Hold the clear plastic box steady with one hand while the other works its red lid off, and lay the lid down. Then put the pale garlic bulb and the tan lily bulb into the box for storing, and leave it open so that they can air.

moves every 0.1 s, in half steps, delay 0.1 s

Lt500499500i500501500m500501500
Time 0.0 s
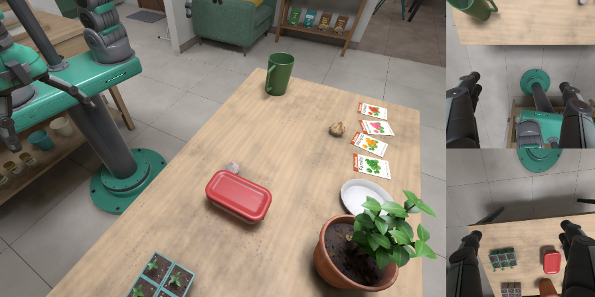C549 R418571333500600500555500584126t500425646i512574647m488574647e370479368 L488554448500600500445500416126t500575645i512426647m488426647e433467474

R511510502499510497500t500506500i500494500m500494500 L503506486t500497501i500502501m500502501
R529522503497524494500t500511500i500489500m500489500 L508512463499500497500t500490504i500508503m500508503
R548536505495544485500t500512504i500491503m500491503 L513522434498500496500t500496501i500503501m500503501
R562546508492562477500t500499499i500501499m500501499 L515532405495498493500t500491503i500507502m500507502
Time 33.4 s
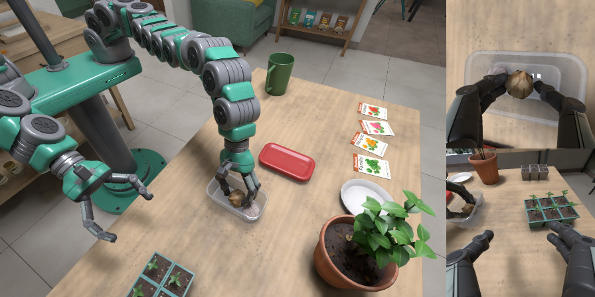C549 R451612302571556457449500414090t500446645i512554647m488553647e356529336 L511632325501593463416521550045t500531646i512471646m488468647e475568403

Lt500502500
L500496500
L500480504
L499458509t500501500
L499432513m500501500
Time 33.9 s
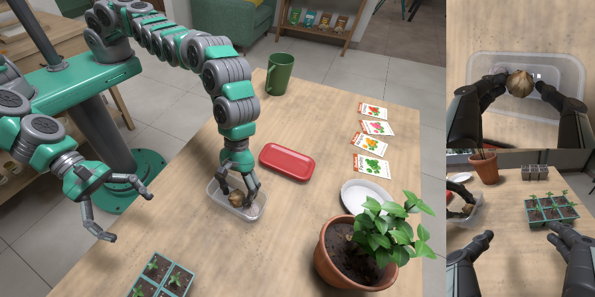C549 R451612302571556457449500414090t500446645i512554647m488553647e356529336 L511632325501593463416521550048t500533646i512469646m488467647e475566404

L497418514t500500499
L498424520e502456517
L496438523t500499500
L492446530i500499500
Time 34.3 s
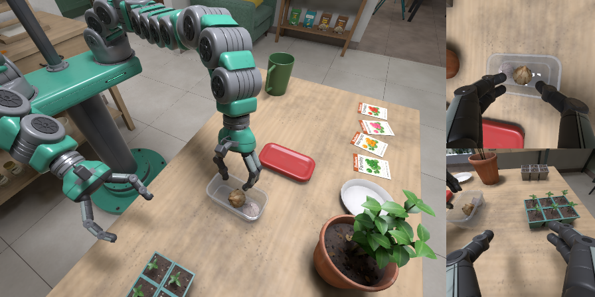C549 R451612303571556457449500414090t500446645i512554647m488553647e356529336 L510616329502593463416521550048t500533645i512469646m488468647e475556407

L487452539
L487458548
L481466554
L479470561e499486566
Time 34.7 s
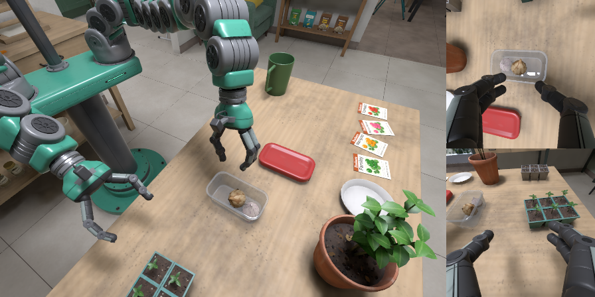C549 R451612302571556458449500414090t500446645i512554647m488553647e356529336 L508605337502593463416522550047t500533646i512468646m488468647e475547417

L477468565e498494568
L480470560e495486562
L483478550e491472552
L488486532e493472533
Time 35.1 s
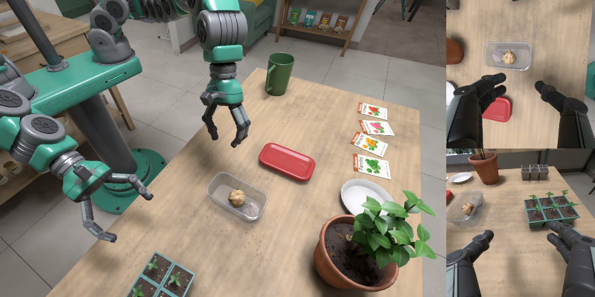C549 R451612302571556458449500414090t500446645i512554647m488553647e356529336 L503599350502593463416522550047t500533646i512468646m488468647e473544431

L495496513
hold
hold
hold
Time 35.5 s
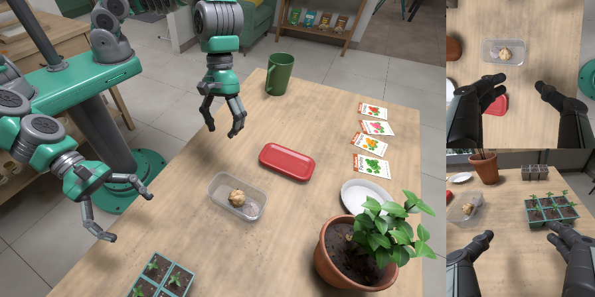C549 R451612303571556457449500414090t500446645i512554647m488553647e356529336 L502597354502593463416521550047t500533646i512468646m488468647e472541435

hold
hold
hold
hold
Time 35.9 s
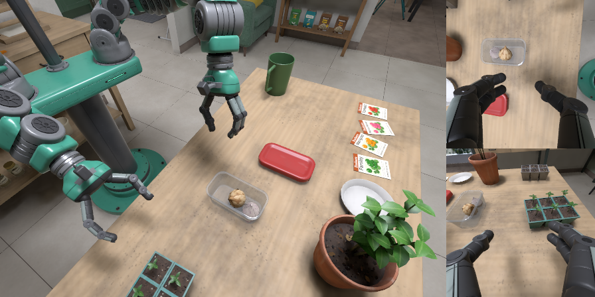C549 R451612303571556457449500414090t500446645i512554647m488553647e356529336 L502597354501593463416521550047t500533646i512468646m488468647e473541435

hold
hold
hold
hold
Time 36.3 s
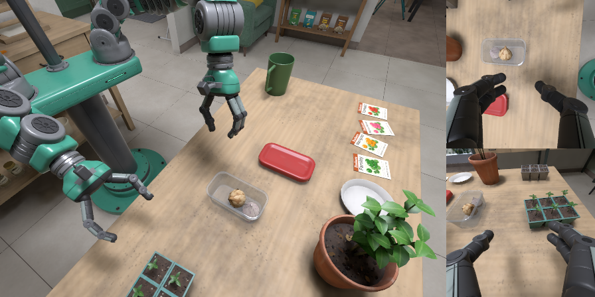C549 R451612303571556457449500414090t500446645i512554647m488553647e356529336 L502597354501593463416521550047t500533646i512468646m488468647e473541435

done
